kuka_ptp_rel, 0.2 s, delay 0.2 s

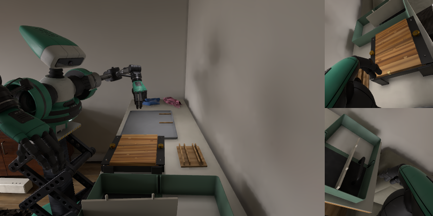R joints 17 65 44 105 71 -106 -2, 400 -523 297, -1 0 -100, 100 -2 -1, 96, tips 15 -12 123, 21 106 124, 4 106 125, -13 107 122, -28 104 102. L joints 112 75 -87 124 109 -64 -12, 429 173 239, 1 -1 -100, -49 87 -1, 70, tips 15 -4 124, 24 -89 125, 7 -89 125, -10 -41 66, -21 -39 60. Torso joints 206. Base. Camera 767 -884 566, -17 94 -30, 98 18 0

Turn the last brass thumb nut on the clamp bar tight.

R: PTP_REL {A1 0.00, A2 0.02, A3 -0.06, A4 -0.07, A5 0.00, A6 0.06, A7 -0.03}
L: PTP_REL {A1 -0.09, A2 0.02, A3 -0.04, A4 0.02, A5 -0.04, A6 0.19, A7 0.04}
L: GRIP(70.1)
